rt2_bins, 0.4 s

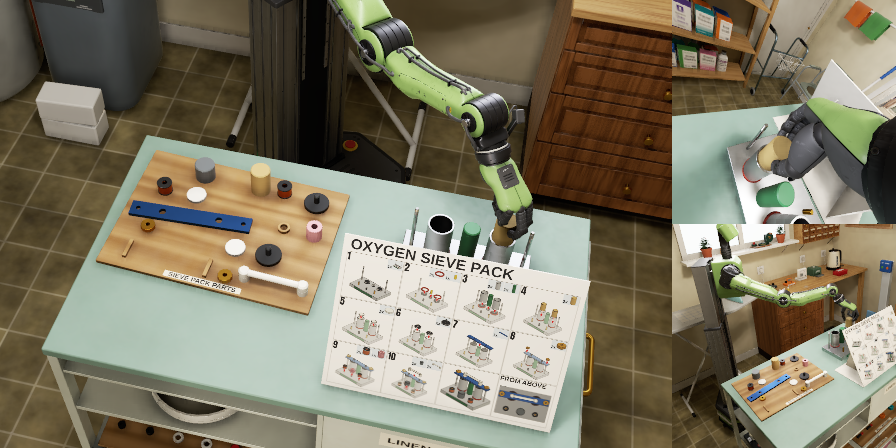R 767 -258 168, 2 2 -100, 97 -25 1, 35, tips 15 21 124, 24 71 126, 6 72 125, -10 43 56. Base. Camera 1317 -1287 1500, -44 45 -78, 68 73 4

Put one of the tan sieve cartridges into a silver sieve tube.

0 128 128 110 128 128 128 200 128 128 128 128 128 128 128 128 128 128 128 128 128 128 128
